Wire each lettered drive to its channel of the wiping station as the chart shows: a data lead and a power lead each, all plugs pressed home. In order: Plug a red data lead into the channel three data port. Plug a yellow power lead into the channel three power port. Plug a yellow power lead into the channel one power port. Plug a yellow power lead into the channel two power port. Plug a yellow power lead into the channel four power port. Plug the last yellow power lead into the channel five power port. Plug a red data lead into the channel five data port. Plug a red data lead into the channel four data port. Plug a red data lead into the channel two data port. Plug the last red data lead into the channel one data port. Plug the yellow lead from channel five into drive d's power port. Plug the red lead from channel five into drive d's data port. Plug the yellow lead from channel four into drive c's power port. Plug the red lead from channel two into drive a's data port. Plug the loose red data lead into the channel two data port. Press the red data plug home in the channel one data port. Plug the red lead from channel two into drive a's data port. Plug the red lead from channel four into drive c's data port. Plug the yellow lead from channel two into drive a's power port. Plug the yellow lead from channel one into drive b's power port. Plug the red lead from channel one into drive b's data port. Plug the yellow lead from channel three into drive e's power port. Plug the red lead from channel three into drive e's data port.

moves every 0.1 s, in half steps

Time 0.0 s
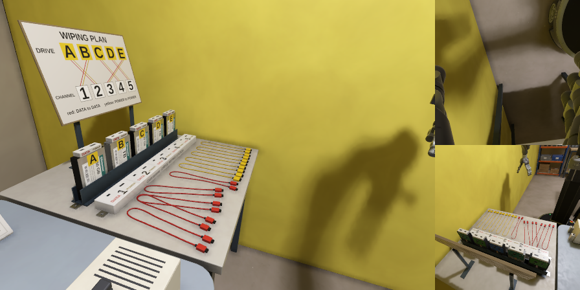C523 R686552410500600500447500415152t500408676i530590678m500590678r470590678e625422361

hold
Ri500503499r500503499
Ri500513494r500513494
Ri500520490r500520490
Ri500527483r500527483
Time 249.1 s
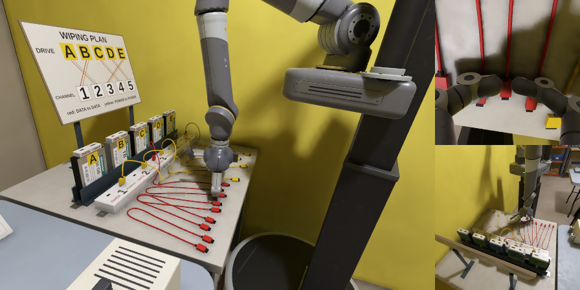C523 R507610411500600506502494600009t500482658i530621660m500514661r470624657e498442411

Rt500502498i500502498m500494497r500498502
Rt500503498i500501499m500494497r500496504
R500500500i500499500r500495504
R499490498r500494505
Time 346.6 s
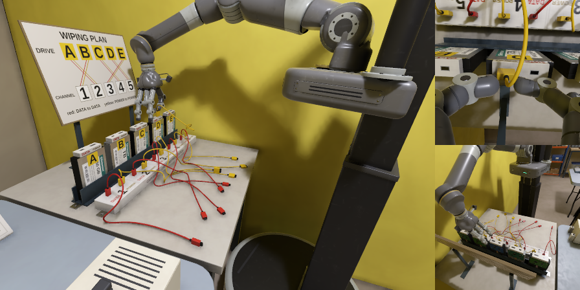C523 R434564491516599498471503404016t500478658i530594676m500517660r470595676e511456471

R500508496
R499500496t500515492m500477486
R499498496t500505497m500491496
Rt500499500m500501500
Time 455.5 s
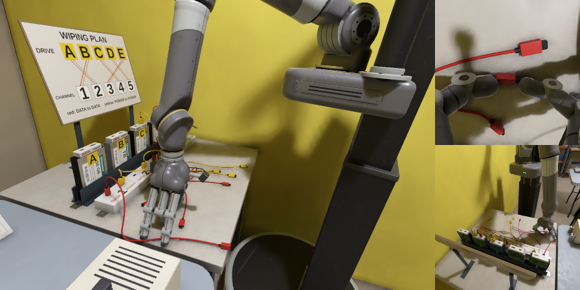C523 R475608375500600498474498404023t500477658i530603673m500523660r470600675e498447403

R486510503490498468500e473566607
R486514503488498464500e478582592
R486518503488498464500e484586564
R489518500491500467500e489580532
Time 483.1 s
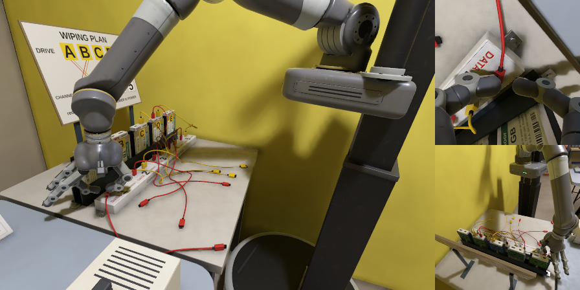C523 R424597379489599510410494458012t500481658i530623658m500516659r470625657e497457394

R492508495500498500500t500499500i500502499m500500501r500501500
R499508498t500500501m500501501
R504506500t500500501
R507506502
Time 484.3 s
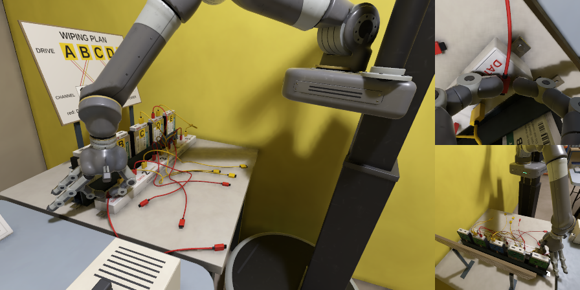C523 R427600379488599510410494457010t500483656i530625657m500516660r470625657e497458394

R508508499t500497503
hold
Rt500496504
hold
Rt500495505
hold
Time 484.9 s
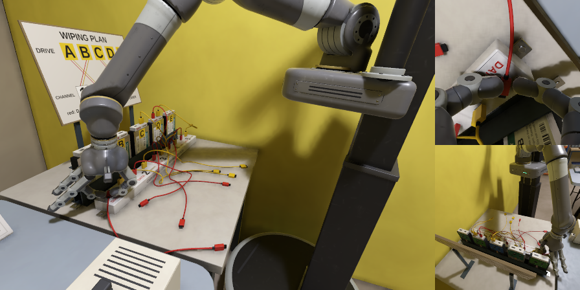C523 R427600379488599510410494457010t500483656i530625657m500516660r470625657e497458393

R505508502t500494505
R507508502
Rt500494505
Rt500494505
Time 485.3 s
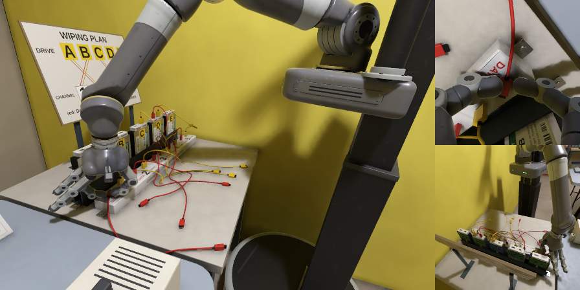C523 R428600379488599510410494457010t500483657i530625657m500516660r470625657e497457393

Rt500494505
Rt500498502
Rt500501499
Rt500502499
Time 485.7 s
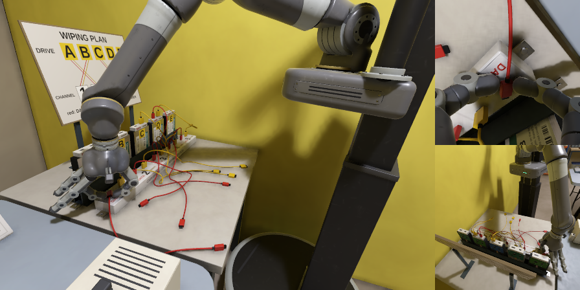C523 R428601379489599510410494457015t500478660i530625657m500516660r470625657e497458393

Rt500503498
hold
hold
hold
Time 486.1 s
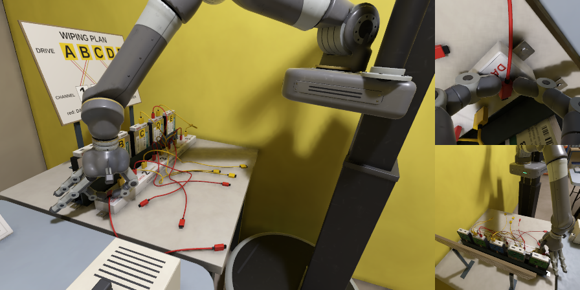C523 R428601379489599510410494457012t500481658i530625657m500516660r470625657e497458393

hold
R503500501t500496500m500505500
Rm500506500
R503498503m500506500
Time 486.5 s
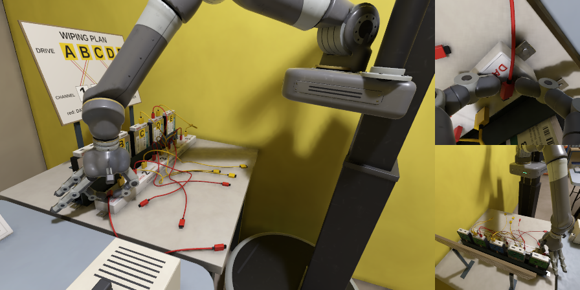C523 R428601379489599510410494457018t500479658i530625657m500520660r470625657e497458393

R505498502m500502500
R508498503
R508498503m500499500
R508498503
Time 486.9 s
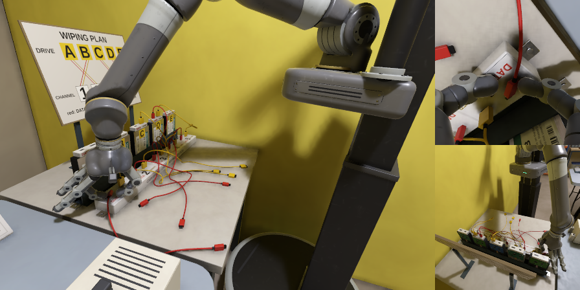C523 R430601380489599510410494457022t500477658i530625657m500522660r470625657e497456393

R505500502m500499500
R505500502
hold
hold
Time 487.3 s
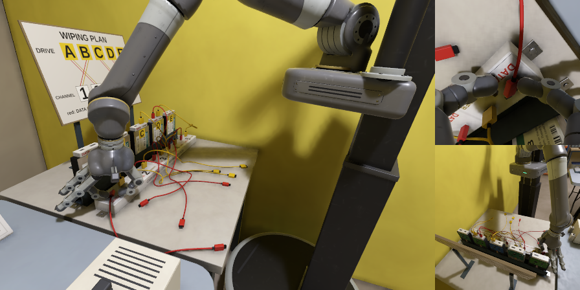C523 R431601380488599510410494457021t500477658i530625657m500521660r470625657e497455393

hold
hold
hold
hold
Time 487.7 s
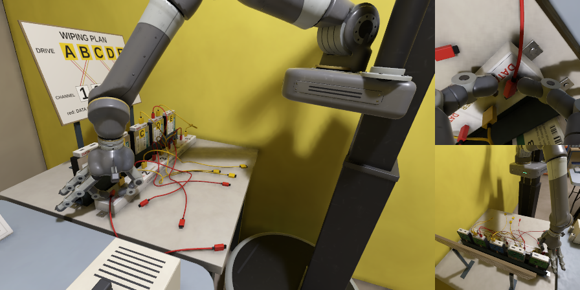C523 R431601380488599510410494457021t500477658i530625657m500521660r470625657e497455393

R497500499500498500500
R494500500500494500500
R492500501500492500500
R492498501500494500500
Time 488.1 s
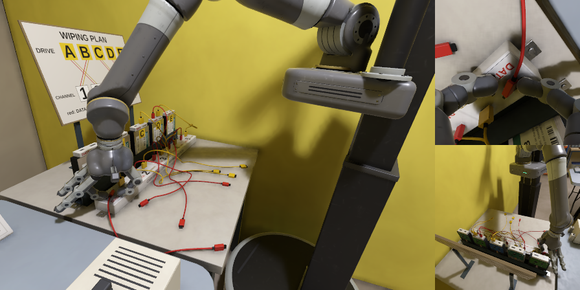C523 R430601380488599509412494454021t500477658i530625657m500521660r470625657e497456394

hold
hold
hold
Rt500505500m500495500
hold
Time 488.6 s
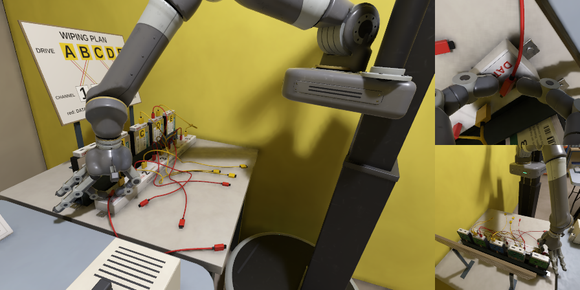C523 R429601380488599509412494453017t500479658i530625657m500519660r470625657e497456394

Rm500495500
Rt500504500m500495500
Rm500495500
Rt500499499m500499499
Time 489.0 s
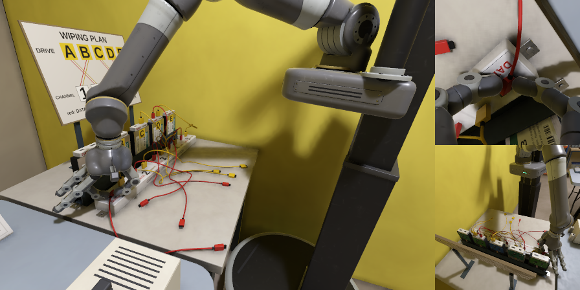C523 R429601380488599509412494453010t500482659i530625657m500515661r470625657e497456394

R500500500t500500498i500498501m500496497r500497502
Rt500502497i500495505m500494495r500493506
Rt500504497i500493506m500493496r500493506
Rt500504498i500492506r500492506
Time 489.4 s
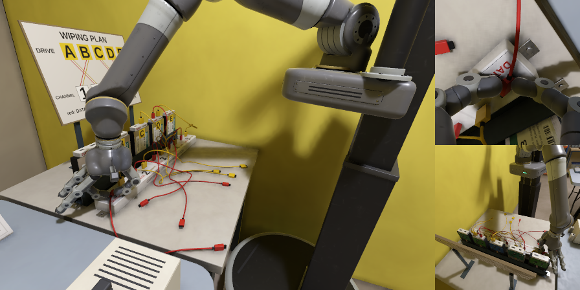C523 R429601380488599509412494453009t500482657i530619662m500514660r470618662e497456394

Ri500492506m500493497r500492506
Ri500492506r500492506
Ri500492505m500492496r500492505
Rt500504499i500492505r500492505
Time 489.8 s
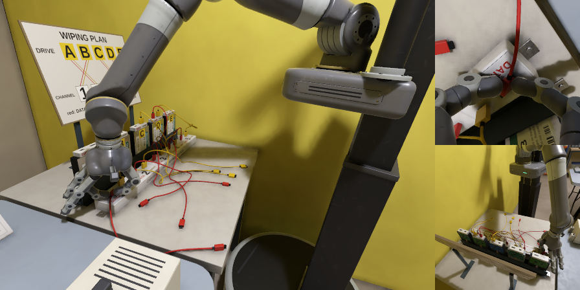C523 R429601380488599509412494453009t500482657i530608669m500514660r470608669e497456394

Ri500492505r500492505
R500498500500494500500i500492505r500492505
R500494500500488500500i500493504r500492504
R502492499499476498500
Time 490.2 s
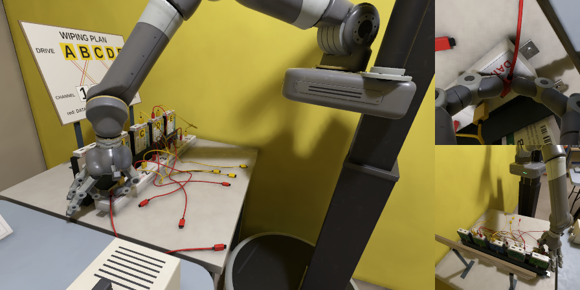C523 R429600380488599508416494447008t500483657i530600675m500514660r470598675e497456395

R503496497497460499500
R503500497497452499500i500498501r500497501
R503500497497450499500
R500500496497450497500
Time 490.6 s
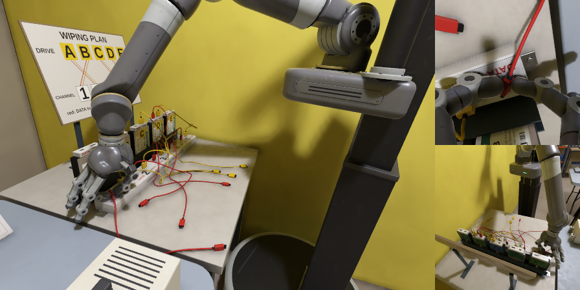C523 R430600379487599502441494420008t500483657i530598675m500514660r470595676e496454402

R503500497499450496500
R503500497499450498500
R500500496499450498500
R501502497499456496500
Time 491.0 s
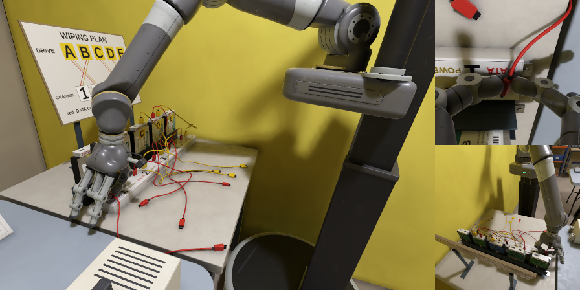C523 R430600378489599497476494403008t500483657i530598676m500514660r470595676e494456410

R502504499499470496500
R500504500497484499500t500503500i500499500m500491495
R500502500498494501500
R500500500
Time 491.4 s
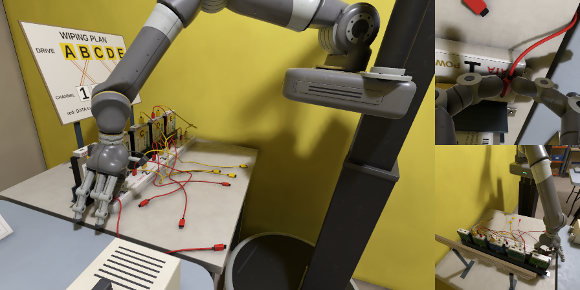C523 R430601378490599495487494401008t500483657i530596676m500514661r470595676e494458414

Ri500498501m500491494
hold
Rt500502499i500499500m500495497
Rt500500499i500501499m500500501
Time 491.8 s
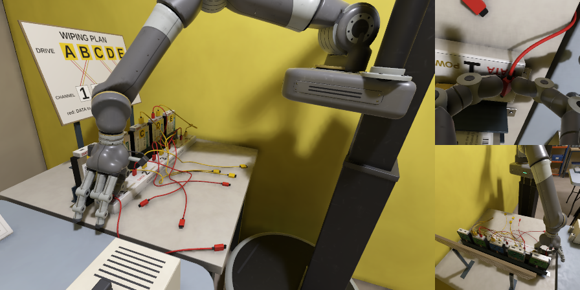C523 R430601378490599495487493401009t500483658i530595676m500515661r470595676e494458414

Rt500498500m500502500
Rt500497500m500503500
Rt500496500m500504499
Rt500496500
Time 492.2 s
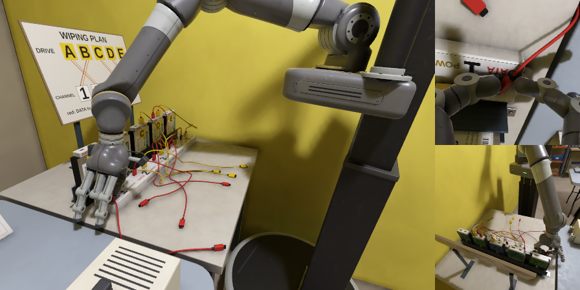C523 R430601378490599495487493401014t500480657i530596675m500517661r470595676e494458414

hold
Rt500499500i500512494m500502500r500514493
Ri500517491r500517491
Ri500516490r500517490
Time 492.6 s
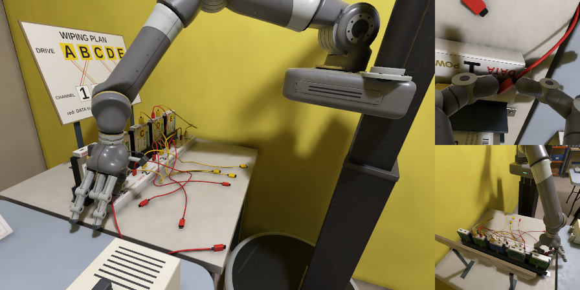C523 R430601378490599495487493401019t500478657i530609669m500520660r470608669e494458414

Ri500515489r500516489
Ri500512490r500513490
Ri500509493r500509493
R500500500502502499500t500499501i500505496m500501500
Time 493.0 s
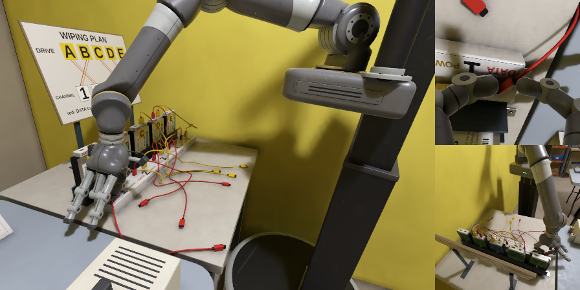C523 R430601378490599495486494401019t500478657i530623658m500520660r470622659e494458414

R502500499504510499500r500503497
R501498497507522497500
R499496496511534496500
R499496492513542495500
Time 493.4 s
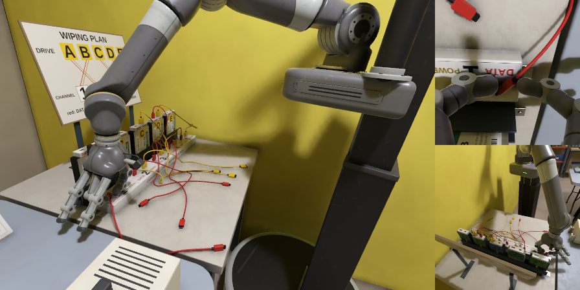C523 R430600378492600501471499404021t500477658i530624657m500521660r470624657e494458407

R500498494514546492500
R499498496515546490500
R497498497515542488500
R499500496514540486500
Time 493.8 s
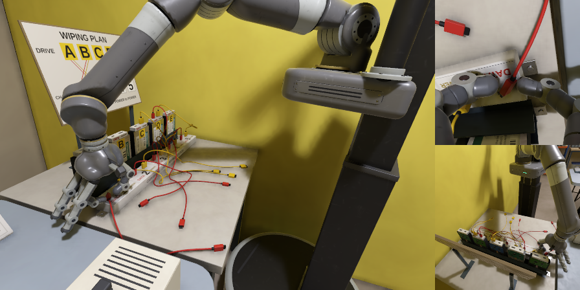C523 R430600377504599514437514424021t500477658i530624657m500521661r470625657e495464397

R497502497513538484500
R496504500511536485500
R497504499509534486500
R498502501508528486500
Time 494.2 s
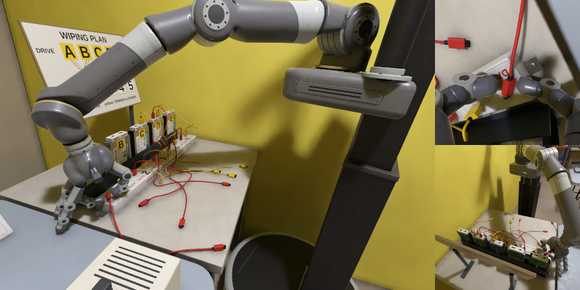C523 R429600377519596519422526443021t500477658i530624657m500521661r470625657e495481392

R498502501505520490500
R498502501504512494500
R501500502
R503500501
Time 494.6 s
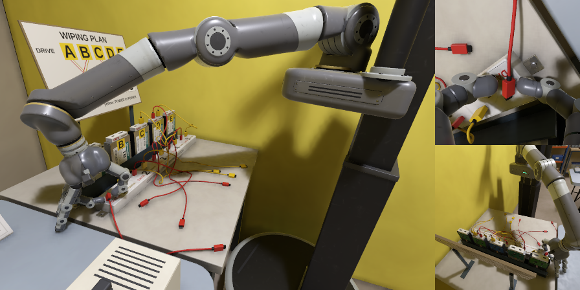C523 R429601376526595519418532452021t500477658i530624657m500521660r470625657e497493390

hold
hold
R499494503498500505500
R501488502495500508500t500505500m500496500
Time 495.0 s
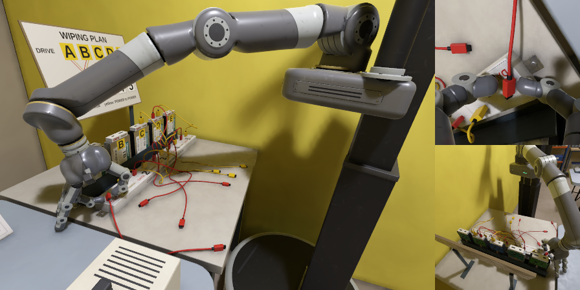C523 R429600377523596518418529452021t500477658i530624657m500521660r470625657e496489391

R497484497493500509500t500502499m500498499r500499501
R493488492493500509500t500504498i500495504m500495497r500495505
R488494492495500508500t500499500i500501500m500499500r500501500
R488498492498500505500t500501499i500499501m500497499r500499501
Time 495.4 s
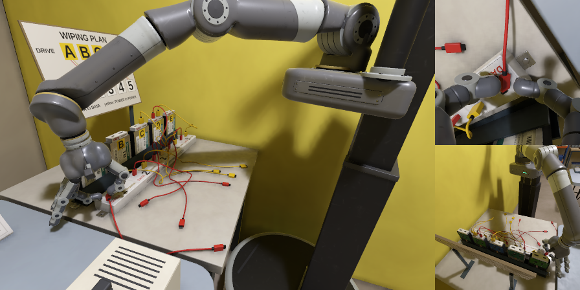C523 R427598375517597514416522451014t500480657i530623659m500517659r470624658e495478393

R491500493499500503500t500502499i500494505m500495499r500497502
R494502496t500500501i500502499m500500501r500501499
R499502498t500502500i500501500m500498500r500502498
Rt500500501i500504496m500501501r500506495
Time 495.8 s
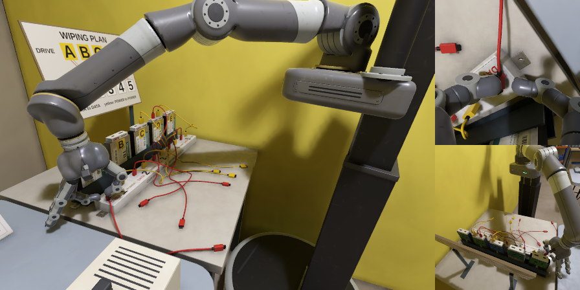C523 R426598374517598514416521450011t500481657i530623659m500515659r470620661e495480392

Rt500502499i500499500m500497499r500503497
Rt500501500i500503497m500501501r500505496
Ri500503497
Ri500503497r500505496
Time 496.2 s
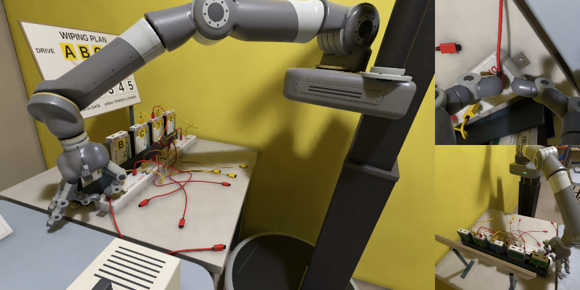C523 R426598374516598514416521450010t500482657i530620661m500515659r470622660e495480392

Ri500503497
R500504500i500503497r500502498
R501508502i500507494
R506506504
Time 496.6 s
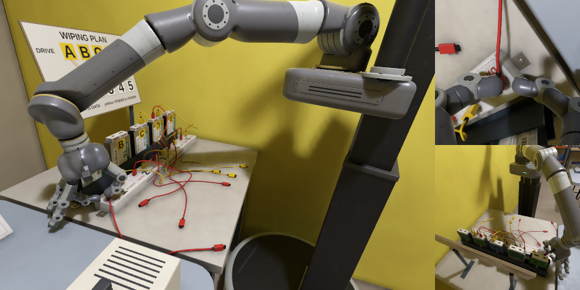C523 R426599374516598514416521450010t500482657i530620661m500515660r470625657e495481392

R508504505t500500501i500507493
R508506505i500503497
R508508505i500502498
R508508505i500503498
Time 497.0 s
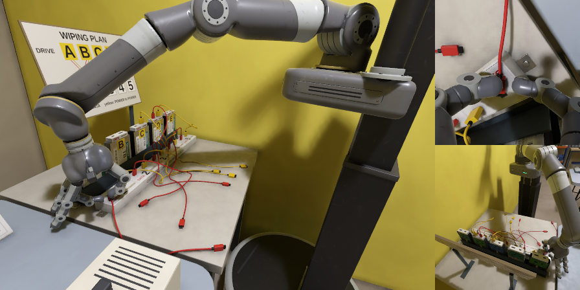C523 R428600375517598514416521450010t500482658i530622659m500515660r470625657e495479393

R508506505i500504496
R506504504i500502498
R504506505
hold
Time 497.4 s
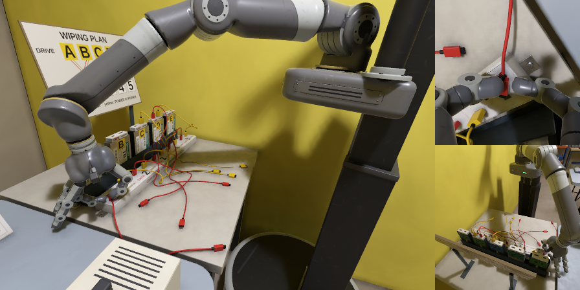C523 R429601376516598514416521450009t500483656i530625657m500515660r470625657e495477394

R501504502t500498502
hold
hold
Rt500497503
hold
hold
Rt500497503
Rt500496503
hold
Rt500496503
hold
Rt500497503
Rt500497503
Rt500497503
Rt500497503
hold
Rt500498503
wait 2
Rt500498503
R503506503
